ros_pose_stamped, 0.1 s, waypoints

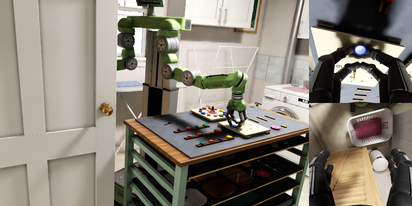R 477 -338 104, 0 0 -100, 49 87 0, 126, tips 18 -74 147, 18 74 147, -18 74 147, -18 -74 147. L 110 727 54, -18 2 -98, -12 -99 0, 23, tips 18 19 147, 18 -20 146, -18 -7 142, -18 6 142. Base. Camera 1425 1238 522, -74 -62 -27, -65 76 6
right_pose: {position: {x: 0.4768, y: -0.3381, z: 0.1040}, orientation: {x: 0.254, y: 0.967, z: 0.000, w: 0.001}}
right_gripper: {position: 0.1261}
right_thumb: {thumb_x: 0.0184, thumb_y: -0.0739, thumb_z: 0.1466}
right_index: {index_x: 0.0184, index_y: 0.0737, index_z: 0.1467}
right_middle: {middle_x: -0.0184, middle_y: 0.0737, middle_z: 0.1467}
right_ring: {ring_x: -0.0184, ring_y: -0.0738, ring_z: 0.1466}
left_pose: {position: {x: 0.1097, y: 0.7272, z: 0.0536}, orientation: {x: -0.994, y: 0.059, z: 0.092, w: 0.004}}
left_gripper: {position: 0.0227}
left_thumb: {thumb_x: 0.0184, thumb_y: 0.0188, thumb_z: 0.1465}
left_index: {index_x: 0.0184, index_y: -0.0198, index_z: 0.1463}
left_middle: {middle_x: -0.0184, middle_y: -0.0068, middle_z: 0.1417}
left_ring: {ring_x: -0.0184, ring_y: 0.0061, ring_z: 0.1419}
base: {forward: 0.0000, left: 0.0000, turn_left: 0.000}

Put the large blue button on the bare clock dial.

right_pose: {position: {x: 0.4766, y: -0.3386, z: 0.1039}, orientation: {x: 0.251, y: 0.968, z: 0.000, w: 0.001}}
right_thumb: {thumb_x: 0.0184, thumb_y: -0.0738, thumb_z: 0.1467}
right_index: {index_x: 0.0184, index_y: 0.0736, index_z: 0.1467}
right_middle: {middle_x: -0.0184, middle_y: 0.0736, middle_z: 0.1467}
right_ring: {ring_x: -0.0184, ring_y: -0.0737, ring_z: 0.1466}
left_pose: {position: {x: 0.1096, y: 0.7273, z: 0.0563}, orientation: {x: -0.994, y: 0.058, z: 0.095, w: 0.007}}
left_gripper: {position: 0.0264}
left_thumb: {thumb_x: 0.0184, thumb_y: 0.0217, thumb_z: 0.1467}
left_index: {index_x: 0.0184, index_y: -0.0219, index_z: 0.1465}
left_middle: {middle_x: -0.0184, middle_y: -0.0097, middle_z: 0.1420}
left_ring: {ring_x: -0.0184, ring_y: 0.0089, ring_z: 0.1421}
base: {forward: 0.0007, left: -0.0007, turn_left: -0.001}
